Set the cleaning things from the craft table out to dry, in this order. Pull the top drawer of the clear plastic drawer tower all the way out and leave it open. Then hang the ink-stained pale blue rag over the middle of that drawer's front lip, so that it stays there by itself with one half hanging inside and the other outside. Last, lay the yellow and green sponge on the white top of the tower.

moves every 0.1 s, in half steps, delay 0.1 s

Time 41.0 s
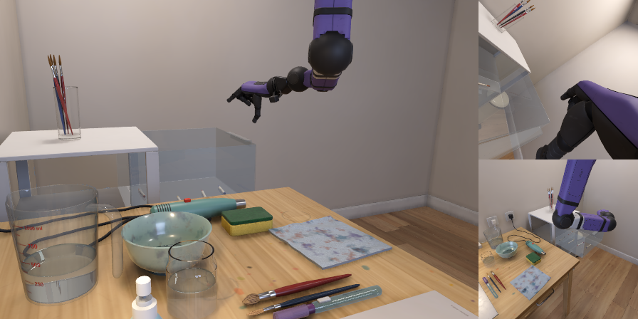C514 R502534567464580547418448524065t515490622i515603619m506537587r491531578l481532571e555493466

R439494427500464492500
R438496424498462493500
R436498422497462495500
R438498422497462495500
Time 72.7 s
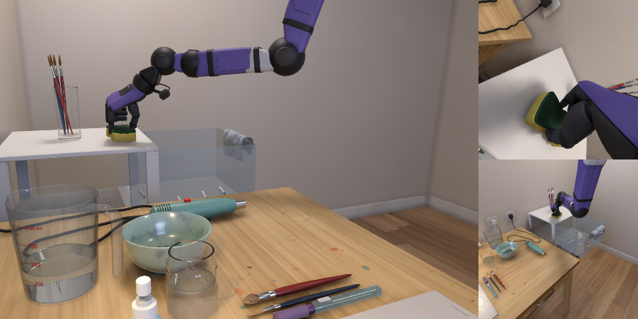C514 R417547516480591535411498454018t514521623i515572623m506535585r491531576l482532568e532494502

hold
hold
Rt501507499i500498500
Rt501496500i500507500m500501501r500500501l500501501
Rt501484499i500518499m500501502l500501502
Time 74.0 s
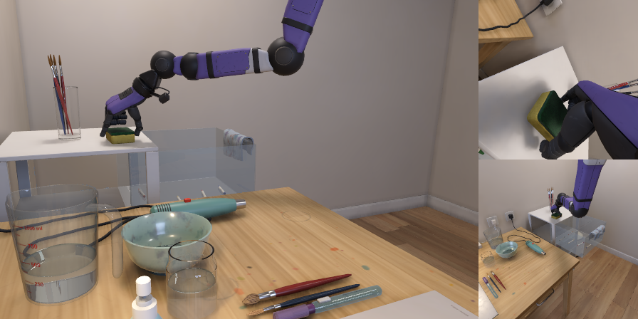C514 R417546516480591535411498454050t515500622i515595621m506536586r491531578l481532570e533494502

R529434486500506500500
R548432500500514500500
R564438518500520500500
R574444525500522500500
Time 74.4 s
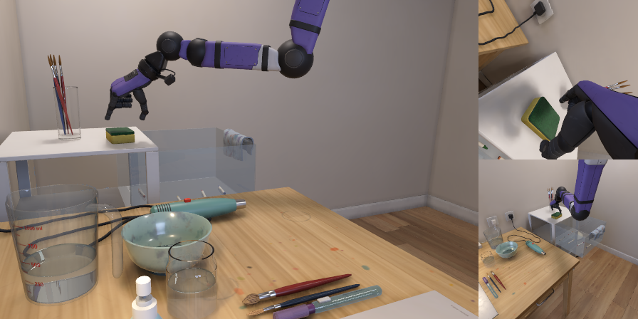C514 R426532515482591537408498460050t515500622i515595621m506536586r491531578l481532570e543496500

R573446529501524498500
R563454526501522498500
R549464519501516498500
R531480514501510498500
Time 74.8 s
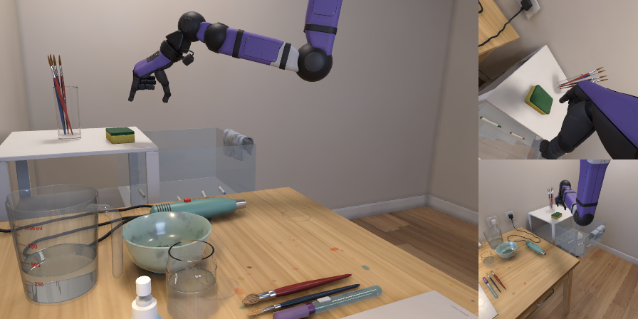C514 R441521520488591539403498475050t515500622i515595621m506536586r491531578l481532570e552498498

R512492508
hold
hold
hold
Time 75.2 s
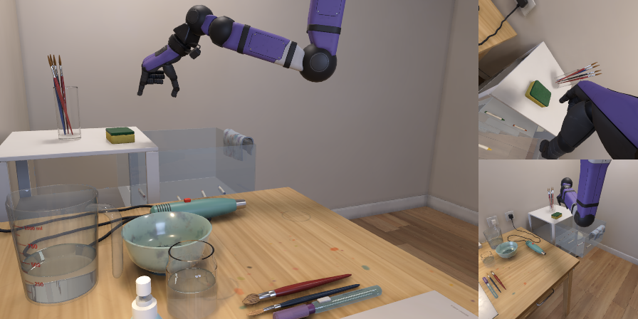C514 R444519521489591539402498478050t515500622i515595621m506536586r491531578l481532570e552498498

hold
hold
hold
hold
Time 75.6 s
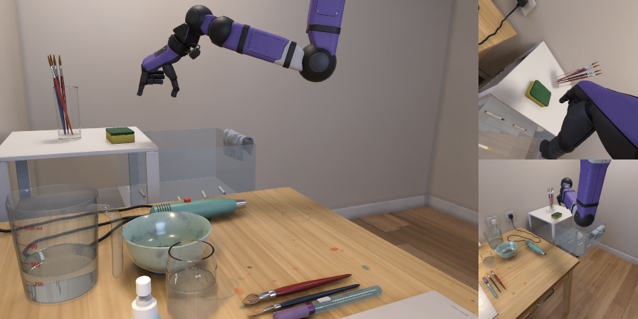C514 R443519521490591539402498478050t515500622i515595621m506536586r491531578l481532570e552498498

hold
hold
hold
hold
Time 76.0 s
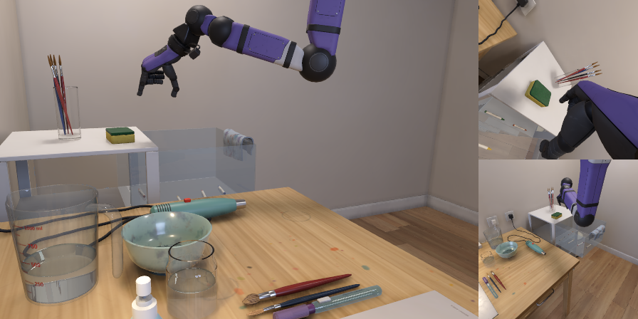C514 R443519521490591539402498478050t515500622i515595621m506536586r491531578l481532570e552498498

done
